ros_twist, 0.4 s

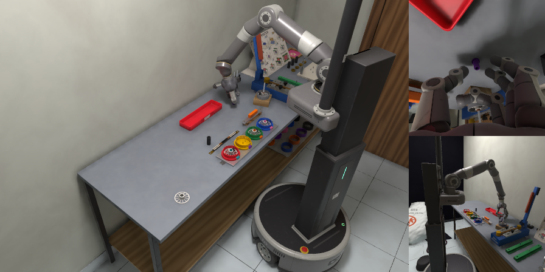R 621 121 848, 0 -33 -94, 88 -45 16, 35, tips 0 -30 176, 30 37 179, 0 28 178, -30 -25 126. Base. Camera -777 1211 1949, 66 -41 -62, -53 -85 0

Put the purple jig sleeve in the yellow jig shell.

twist: {linear: {x: -0.001, y: -0.003, z: 0.093}, angular: {x: 0.38, y: -0.10, z: 0.15}}
gripper: {position: 0.036}
thumb: {thumb_x: 0.000, thumb_y: 0.000, thumb_z: 0.000}
index: {index_x: 0.000, index_y: 0.000, index_z: 0.000}
middle: {middle_x: 0.000, middle_y: 0.000, middle_z: 0.000}
ring: {ring_x: 0.000, ring_y: 0.000, ring_z: 0.000}
cmd_vel: {linear: {x: 0.000, y: 0.000}, angular: {z: 0.000}}
